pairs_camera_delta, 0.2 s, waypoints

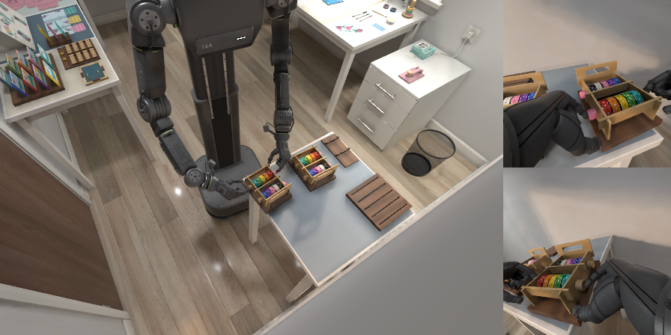R -31 72 1075, 70 -14 70, 58 69 -44, 21, tips 12 16 104, 12 62 105, 6 36 62, -8 34 56, -18 33 50. L 90 -4 1122, -47 72 52, -58 -69 43, 22, tips 12 -16 104, 11 -65 105, 5 -37 62, -8 -34 56, -18 -33 50. Base. Camera 986, 1 -54 -84

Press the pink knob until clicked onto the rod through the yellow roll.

R: position x=+12 y=-10 z=+7 rotation rx=+0.4 ry=-0.2 rz=-0.9 grip=-1 thumb thumb_x=+0 thumb_y=+0 thumb_z=+0 index index_x=+2 index_y=+0 index_z=+1 middle middle_x=+0 middle_y=+0 middle_z=-1 ring ring_x=+0 ring_y=+0 ring_z=+0 little little_x=+0 little_y=+1 little_z=+0 | L: position x=-14 y=+5 z=-4 rotation rx=-0.4 ry=-0.1 rz=+0.8 grip=-1 thumb thumb_x=+0 thumb_y=+0 thumb_z=+0 index index_x=+2 index_y=+3 index_z=+0 middle middle_x=+0 middle_y=+0 middle_z=+0 ring ring_x=+0 ring_y=+0 ring_z=+0 little little_x=+0 little_y=+0 little_z=+0 | base forward=+0 left=+0 turn_left=+0.0
